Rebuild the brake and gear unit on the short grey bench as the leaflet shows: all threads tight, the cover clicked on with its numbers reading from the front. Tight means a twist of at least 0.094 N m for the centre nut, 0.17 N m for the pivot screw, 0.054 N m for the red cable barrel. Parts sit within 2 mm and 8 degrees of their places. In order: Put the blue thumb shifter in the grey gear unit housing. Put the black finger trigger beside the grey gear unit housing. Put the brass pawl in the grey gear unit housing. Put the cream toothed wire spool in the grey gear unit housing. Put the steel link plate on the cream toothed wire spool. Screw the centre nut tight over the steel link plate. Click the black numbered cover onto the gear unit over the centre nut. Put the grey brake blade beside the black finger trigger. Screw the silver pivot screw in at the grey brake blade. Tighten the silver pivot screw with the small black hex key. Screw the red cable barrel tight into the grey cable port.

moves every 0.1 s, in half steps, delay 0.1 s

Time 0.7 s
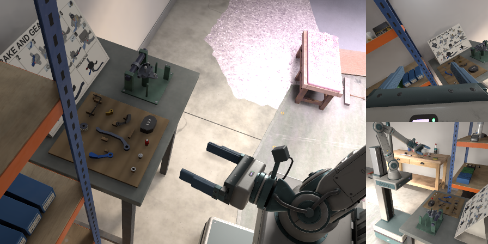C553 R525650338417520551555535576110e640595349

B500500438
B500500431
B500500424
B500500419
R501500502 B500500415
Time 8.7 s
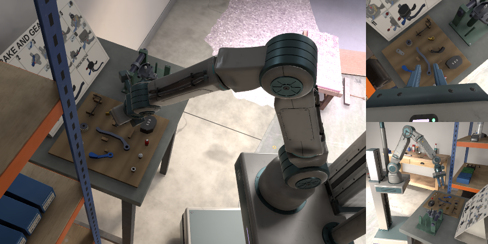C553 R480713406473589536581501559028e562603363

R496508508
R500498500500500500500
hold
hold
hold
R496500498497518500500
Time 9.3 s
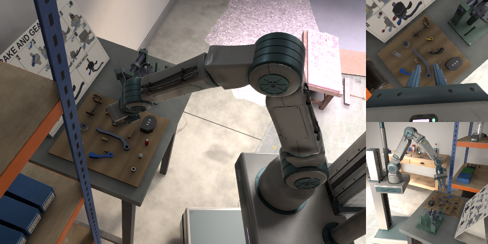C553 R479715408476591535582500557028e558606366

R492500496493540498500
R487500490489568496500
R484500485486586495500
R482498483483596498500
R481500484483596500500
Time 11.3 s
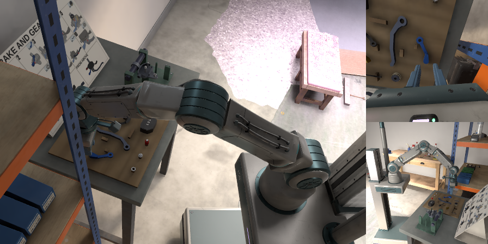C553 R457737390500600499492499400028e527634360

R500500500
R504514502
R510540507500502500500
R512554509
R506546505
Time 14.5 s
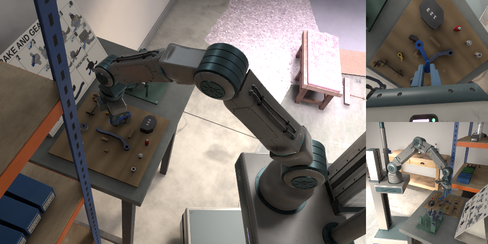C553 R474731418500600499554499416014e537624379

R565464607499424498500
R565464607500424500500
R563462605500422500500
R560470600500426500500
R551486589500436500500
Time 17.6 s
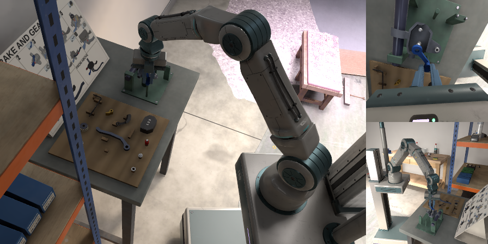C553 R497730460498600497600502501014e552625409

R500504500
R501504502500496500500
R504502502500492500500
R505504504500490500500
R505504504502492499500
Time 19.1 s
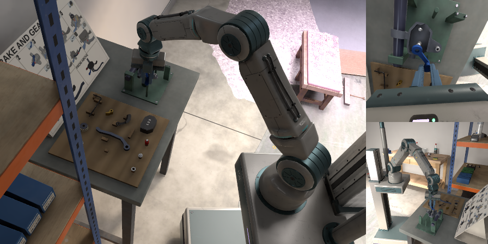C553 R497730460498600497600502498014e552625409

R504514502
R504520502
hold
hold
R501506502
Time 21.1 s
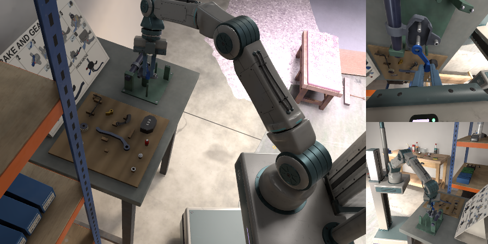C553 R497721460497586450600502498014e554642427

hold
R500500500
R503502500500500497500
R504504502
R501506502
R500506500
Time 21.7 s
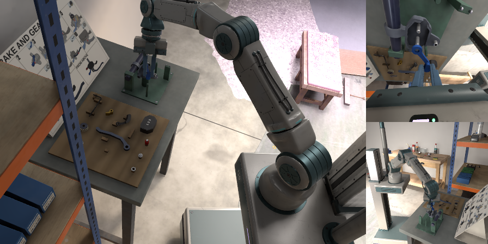C553 R498722460498587450600501498014e554642427

R500506500
R500506500
R500508500
hold
hold
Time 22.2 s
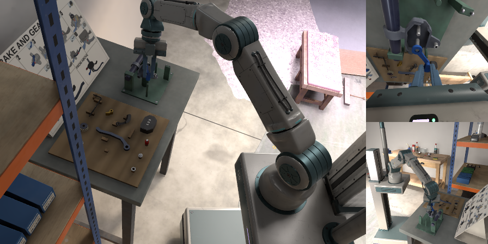C553 R498724461498587450600501498014e554643427

hold
R500516500
R499530498
R499536498
R499528498
R499516498
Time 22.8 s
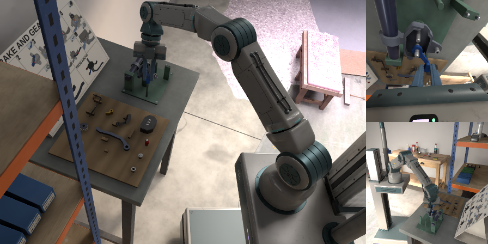C553 R498728461498587450600501498014e553645428

hold
hold
R500502500500500500515
R500502500500500500508
hold
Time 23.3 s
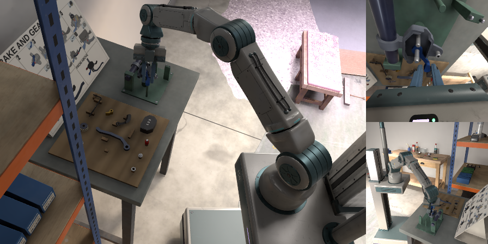C553 R498730460498587450600501498024e553646428

hold
R500498500
R500488500
R500476500
R500462500
R500454500
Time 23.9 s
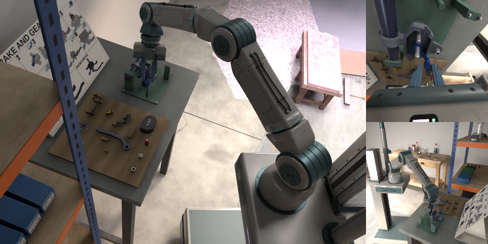C553 R498727460498587450600501498022e553645428

R500452500
R500456497502506499500
R498472487501532494500
R494488475500562490500
R492506466499582486500
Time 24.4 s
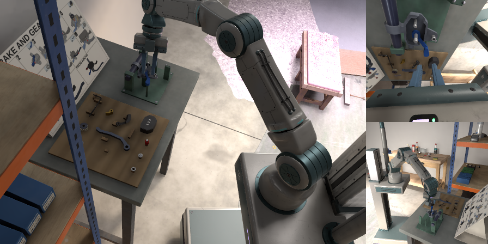C553 R497718459494587451599498484022e555639425

R492516466499588486500
R491524464495590486500e510448457
R490524467493590488500
R489524466492590489500
R492524466490588490500
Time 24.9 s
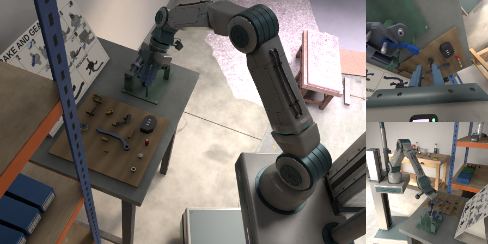C553 R495723450470587461559485421022e559625416

R491524464488588494500
R489524466486588495500
R489524466486590498500
R491524464486590498500
R491524464486588501500
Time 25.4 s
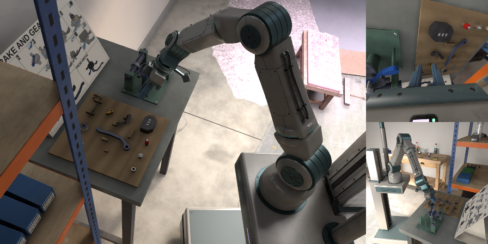C553 R492730441450585484479471407022e562615405

R488522467485586504500
R490520473489572506500
R493516478492556506500
R494512482494546505500e497496490
R495512484494546505500e470496457
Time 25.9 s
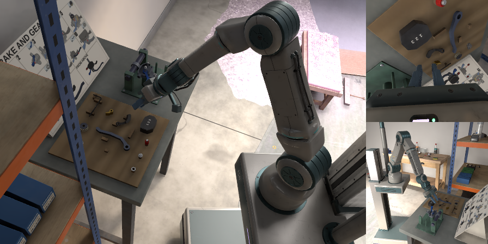C553 R490734434445583506435462434022e564613402

R493512480495550506500e445498423
R492512479496552508500
R491510482497554510500
R494510485497552510500
R494508485497548510500e445520399
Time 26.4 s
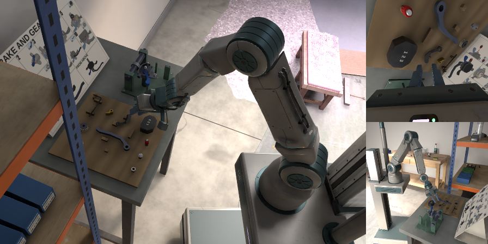C553 R489738429447581525416455469022e552613385

R496504491498534507500e461516424
hold
R501500502
hold
hold
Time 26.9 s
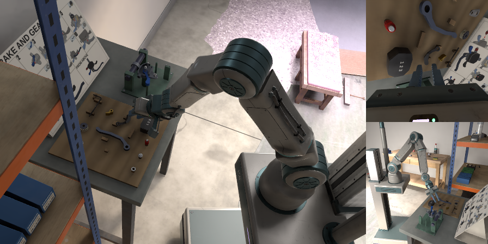C553 R489739428450580534413452487022e544616371

R499500498
R498502501
R492518509503500498500e474522485
R482536519508502497500e446548468
R477542522508502497500e440556467
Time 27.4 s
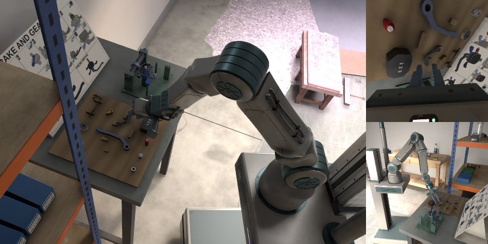C553 R488741429451580535413453486022e543617370

R480532517e455546476
R491516512503500500500e476526488
Re491510494
hold
hold
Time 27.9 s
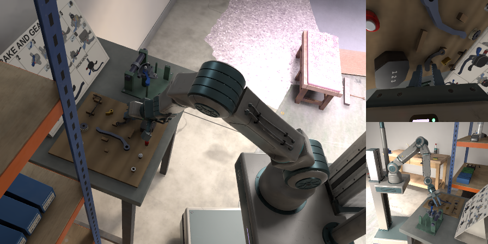C553 R484747432452579538412454485022e533626366

hold
R500500500500500500478
hold
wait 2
R500496500
R500482500e508490491
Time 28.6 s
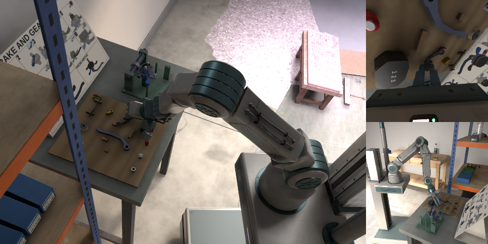C553 R484747432452579538412454485011e533626365

R500468500e517480490
R500462500e524472495
R500468500e524474502
R500482500e514484502
Re506496501
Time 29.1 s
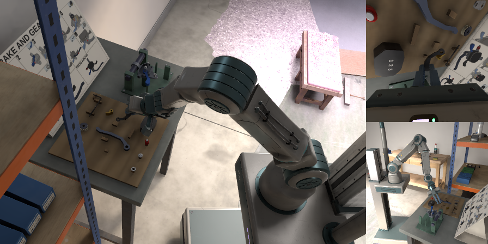C553 R484740432452579538412454485011e538621364

hold
hold
R506490515496500495500
R512482533493498490500
R516478541492498489500
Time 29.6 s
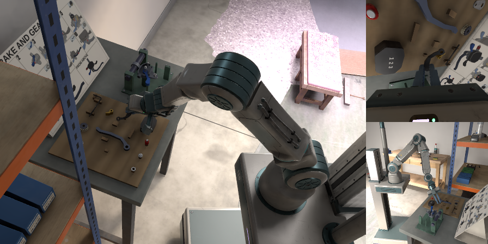C553 R485738433454581537412456485011e539620366

R514482532493498490500
R510484523494500492500
R510488523494500492500
R510488527494500495500
R509488528495498494500e571498602
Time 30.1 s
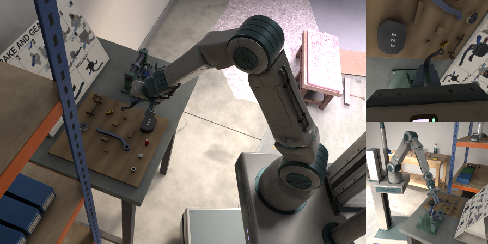C553 R488734441460586532408462487011e553613388

R509482528495498494500e575504604
R512476539493498490500
R516472548489498488500
R518468554488498487500
R521462564485500484500
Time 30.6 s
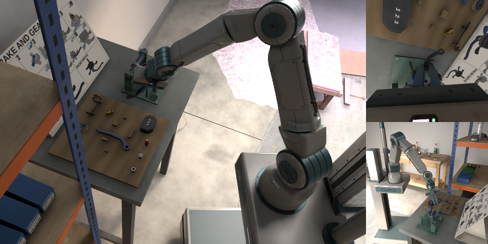C553 R491728451466591526406468488011e571615412

R526456578483500480500
R531460592479500478500
R533470598478500477500
R533484600478502474500
R533494600478504474500
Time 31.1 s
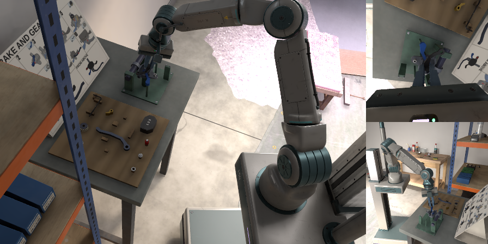C553 R498718472482598509402483492011e582626430

R530510587480504477500
R524524569486504481500
R514528539493502488500
R505524516
R502514503
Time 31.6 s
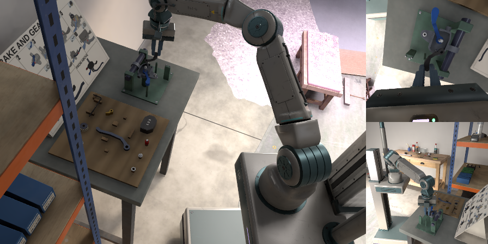C553 R504722489498600496400498496011e575644440

hold
hold
hold
R506496501500502497500
R510492503
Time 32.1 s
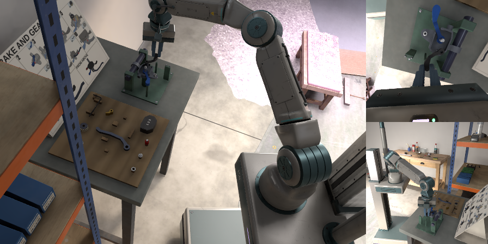C553 R505723489498600497400498496011e575645441

R510494503500502497500
R506500501
R500506500
R497510500
R500510500
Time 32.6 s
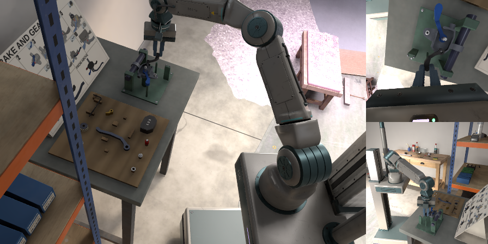C553 R506723490500600497400500497011e575645441

R500508500
R500504500
hold
hold
hold
R500512500e495500496
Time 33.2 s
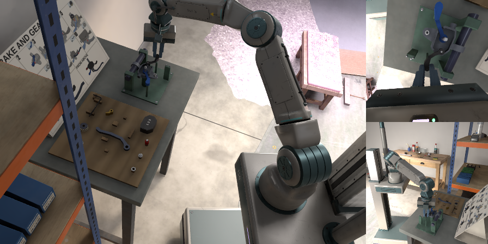C553 R506725490500600497400500497011e575645441

R500524500
R499526498
R500520500
hold
R499506498
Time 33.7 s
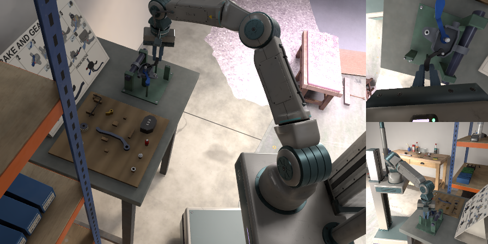C553 R506729490500600497400499497011e574647441

hold
hold
R500502500500500500514
R502502499500500500507
hold
R500498500
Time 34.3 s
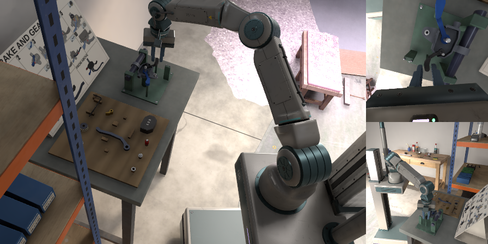C553 R506730490500600497400500497018e574647441

R500492500
R500486500
R500474500
R500464500
R499456498
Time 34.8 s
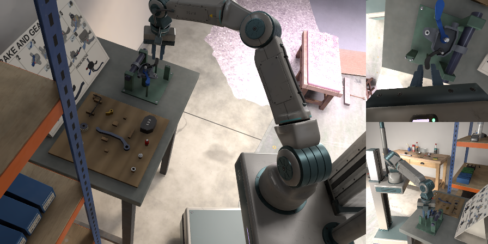C553 R506725490500600497400499497018e574645440

R499454498
R487460482500510500500
R465470454500524500500
R445482423500536500500
R436494408502542499500e475478474
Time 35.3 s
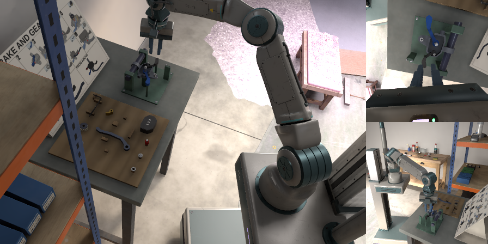C553 R501717484499600497400500507018e573641437

R435506406503544500500
R435520409501544502500
R438534414501542502500
R442544419500540500500
R447550422500538500500
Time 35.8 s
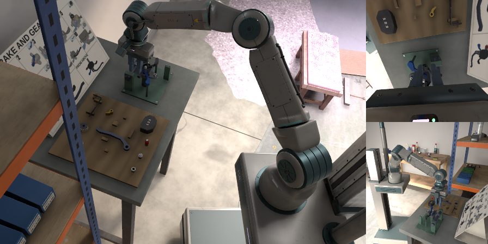C553 R485721461499600498410500543018e564637430

R445552423500536500500
R445554423501536502500
R444554422501536502500e452526479
R453548430501534502500e457526482
R461536444500526500500
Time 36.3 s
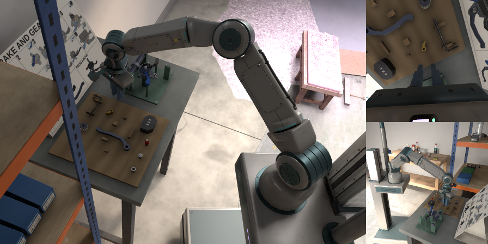C553 R472734442499600498428501569018e552641424

R475522466500516500500
R488510484
hold
hold
hold
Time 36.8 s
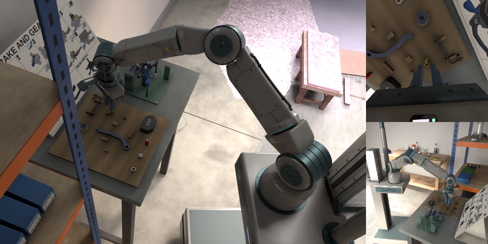C553 R467738436499600498435501576018e546644421

R504522502501502502507
R508544504501504502500
R508548504
R504534502
R500516500
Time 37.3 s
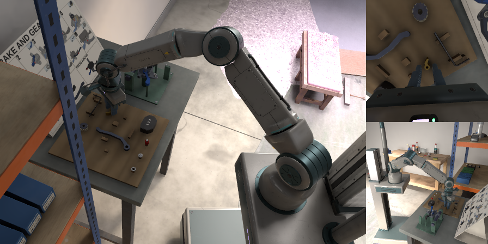C553 R468746436499600499437500577025e546646423

hold
R500500500
hold
hold
R500500500500500500475
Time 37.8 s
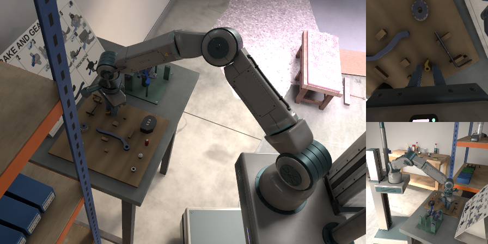C553 R468747436499600499437500577025e546647423

hold
hold
hold
R500492500
R500478500
R500466500
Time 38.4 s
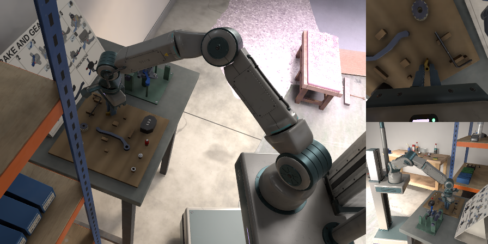C553 R468747436499600499437500577011e546647423

R500462500
R500468500
hold
hold
hold
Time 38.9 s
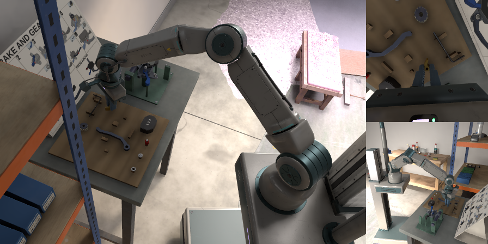C553 R468740436499600499437500577011e547644422

hold
R509486516500484500500
R521470534500466500500
R536450558500444500500
R547438572502428499500
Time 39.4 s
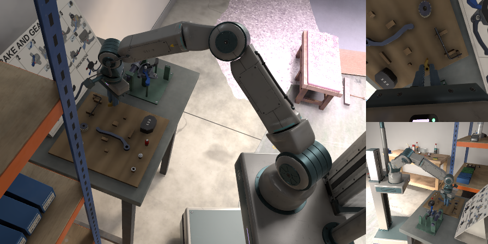C553 R471736441498600499426500567011e550643424

R551430582502418499500
R552432583502416499500
R553440585500414497500
R555452587500410497500
R556470588500408497500
